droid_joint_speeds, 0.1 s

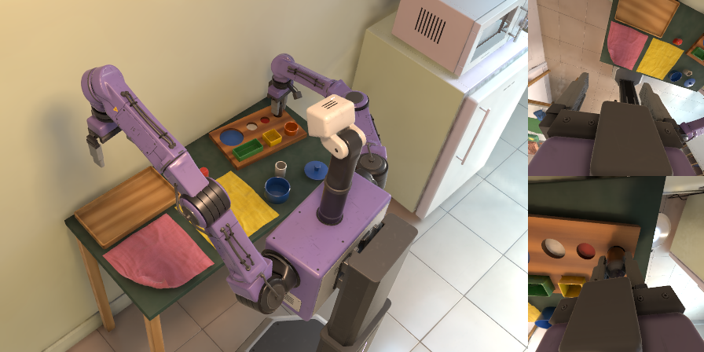R joints 84 54 86 50 -57 -97 25, 589 -519 56, -1 0 -100, 0 -100 0, 33. L joints 153 6 7 38 56 -154 65, 518 276 543, 0 0 -100, 0 -100 0, 94. Torso joints 705. Base. Camera -324 854 1672, 36 -52 -78, -77 -63 7

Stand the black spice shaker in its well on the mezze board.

[-0.05, -0.03, -0.03, -0.04, -0.01, 0.09, -0.06, 1.00, 0.00, 0.00, 0.00, 0.00, 0.00, 0.00, 0.00, 0.00, 0.000, 0.000, 0.000, 0.00]
